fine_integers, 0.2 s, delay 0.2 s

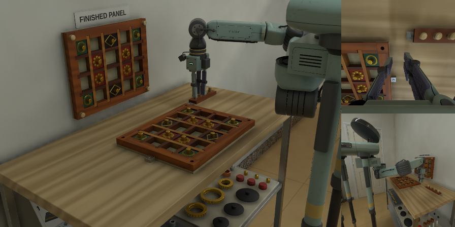R 667 -156 80, 0 0 -100, -1 -100 0, 28. Base. Camera -95 995 548, 57 -73 -38, -79 -61 -3
66665,-15562,7963,-31373,156,-31,2845,0,0,0

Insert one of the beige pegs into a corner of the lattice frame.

71267,-24234,7656,-31362,159,-31,2845,-26,-3,-1
